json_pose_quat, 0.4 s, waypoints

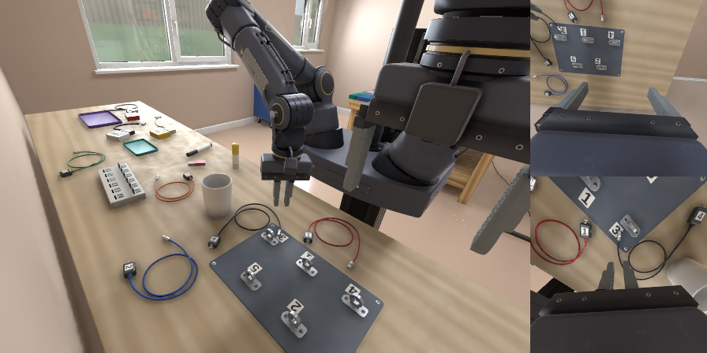R 376 -26 75, 0 0 -100, 78 -63 1, 16. L 514 249 292, 0 0 -100, 0 100 0, 110. Base. Camera 751 281 426, -61 -60 -51, -72 69 5
{"right": {"position": [0.376, -0.026, 0.075], "rotation": [0.003, 0.903, 0.430, 0.001], "gripper": 0.016}, "left": {"position": [0.514, 0.249, 0.292], "rotation": [0.001, 0.000, -1.000, 0.000], "gripper": 0.110}, "base": [0.000, 0.000, 0.000]}

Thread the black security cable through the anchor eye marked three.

{"right": {"position": [0.370, -0.037, 0.018], "rotation": [-0.001, 0.852, 0.523, -0.001]}, "left": {"rotation": [0.000, 0.000, -1.000, 0.000]}}
